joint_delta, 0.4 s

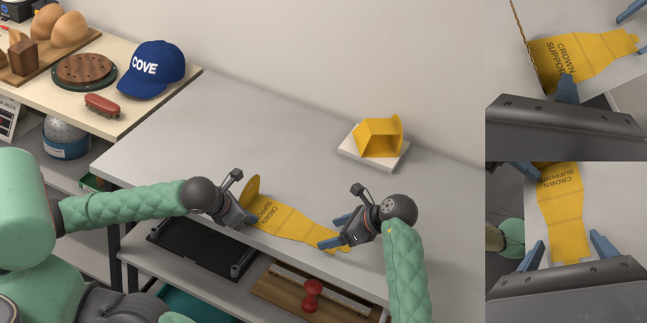R joints -29 79 41 109 -57 81 -60, 586 -576 28, 20 68 -71, 96 -28 0, 87. L joints 61 -4 -66 112 -150 89 43, 592 -374 17, 50 -56 -66, -75 -66 0, 0. Torso joints 452. Camera -714 -556 1256, 77 13 -63, 22 -97 7

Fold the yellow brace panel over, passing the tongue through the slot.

R499488500488492514485500 L499500498497502501499500
